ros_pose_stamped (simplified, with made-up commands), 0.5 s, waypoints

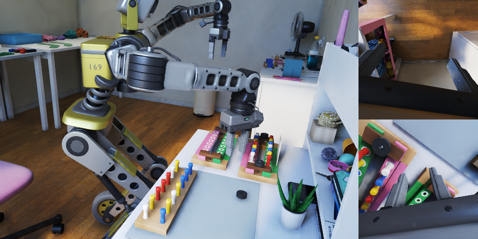R 405 -370 76, 0 1 -100, -88 -47 0, 39. L 416 209 272, 0 0 -100, 58 81 0, 110. Base. Camera 199 -1128 448, 4 94 -35, 100 -2 5
right_pose: {position: {x: 0.4049, y: -0.3699, z: 0.0761}, orientation: {x: -0.858, y: 0.513, z: 0.002, w: 0.002}}
right_gripper: {position: 0.0387}
left_pose: {position: {x: 0.4160, y: 0.2086, z: 0.2722}, orientation: {x: -0.306, y: -0.952, z: 0.002, w: 0.000}}
left_gripper: {position: 0.1100}
base: {forward: 0.0000, left: 0.0000, turn_left: 0.000}

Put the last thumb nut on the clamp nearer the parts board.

right_pose: {position: {x: 0.3987, y: -0.5037, z: 0.0574}, orientation: {x: -0.953, y: 0.302, z: 0.001, w: 0.001}}
left_pose: {position: {x: 0.4160, y: 0.2085, z: 0.2722}, orientation: {x: -0.306, y: -0.952, z: 0.001, w: 0.000}}
